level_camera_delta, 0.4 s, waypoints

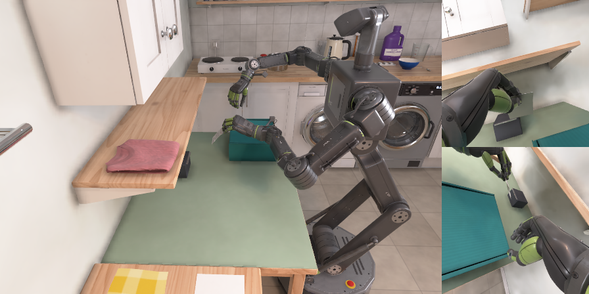R 83 615 1473, -7 100 -7, -68 -10 -73, 21, tips 15 29 124, 21 65 125, 4 65 125, -13 66 122, -28 67 109. L 13 609 1210, -73 47 50, 57 82 4, 0, tips 15 -40 124, 21 -51 126, 5 -53 124, -12 -51 121, -28 -49 109. Base. Camera 1625, -1 51 86, 100 3 0

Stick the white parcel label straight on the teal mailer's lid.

R500500500500500500501t500500500i500500500m500500499r500499500l500500500 L539497534502500499500t501491497i499507497m500503499l500500500 B500500500
